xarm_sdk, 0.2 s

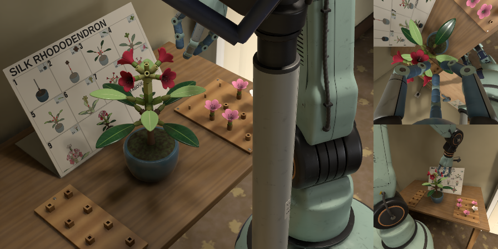R 377 -113 335, 20 30 -93, -97 -7 -23, 25, tips 0 -20 147, 17 10 147, -18 11 146. Base. Camera -294 659 1016, 49 -56 -66, -75 -66 0
arm.set_servo_cartesian([376.9, -112.7, 334.6, -166.0, 16.0, -81.8])
arm.set_gripper_position(148)
arm.move_thumb(0.0, -20.1, 146.5)
arm.move_index(17.4, 9.9, 146.6)
arm.move_middle(-18.0, 10.7, 146.5)
base.move(0.0, 0.0, 0.0)

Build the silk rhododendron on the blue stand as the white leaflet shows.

arm.set_servo_cartesian([377.1, -162.2, 301.6, -164.1, 17.9, -73.2])
arm.set_gripper_position(116)
arm.move_thumb(0.0, -16.7, 145.5)
arm.move_index(13.4, 7.9, 145.0)
arm.move_middle(-14.2, 8.2, 144.9)
base.move(-0.1, 0.0, 0.0)
